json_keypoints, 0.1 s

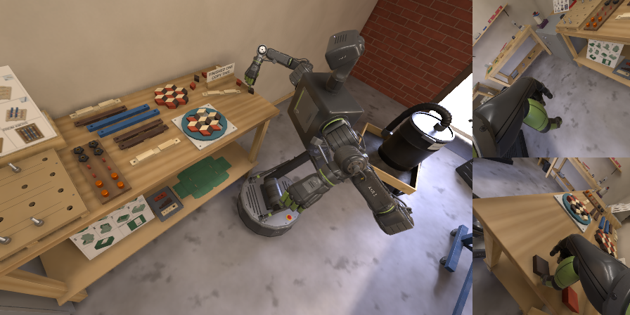R 178 -521 51, 0 1 -100, 63 78 0, 29, tips 15 16 124, 15 77 126, 7 43 74, -10 40 66, -22 39 59. L 333 429 283, 1 0 -100, -97 -26 -1, 29, tips 14 -16 124, 15 -77 125, 6 -43 74, -10 -41 66, -21 -39 59. Base. Camera 647 678 889, -23 -57 -79, -97 20 14
{"right": {"points": [178.2, -521.4, 171.0, 162.6, -539.7, 50.9, 193.3, -501.5, 51.1], "thumb": [14.7, 16.4, 124.3], "index": [14.8, 77.3, 125.7], "middle": [6.6, 43.4, 73.9], "ring": [-10.1, 39.9, 65.6], "little": [-21.6, 39.1, 59.3]}, "left": {"points": [331.0, 429.2, 402.8, 308.8, 422.8, 282.5, 356.3, 435.6, 283.1], "thumb": [14.5, -16.0, 124.4], "index": [15.0, -76.9, 125.3], "middle": [6.3, -43.5, 74.3], "ring": [-9.8, -40.7, 65.6], "little": [-21.1, -39.5, 59.0]}, "base": [0.0, 0.0, 0.000]}

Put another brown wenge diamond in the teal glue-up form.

{"right": {"points": [175.4, -521.8, 165.5, 160.0, -540.0, 45.4, 190.4, -502.0, 45.6], "thumb": [14.8, 16.7, 124.3], "index": [14.8, 77.5, 125.7], "middle": [6.6, 43.4, 74.0], "ring": [-10.1, 40.0, 65.2], "little": [-21.2, 39.0, 58.6]}, "left": {"points": [331.0, 429.1, 402.9, 308.9, 422.8, 282.6, 356.3, 435.5, 283.2], "thumb": [14.6, -15.3, 124.4], "index": [14.9, -76.7, 125.3], "middle": [6.4, -43.7, 73.8], "ring": [-9.8, -40.6, 65.0], "little": [-21.7, -39.5, 58.5]}, "base": [0.0, 0.1, 0.000]}
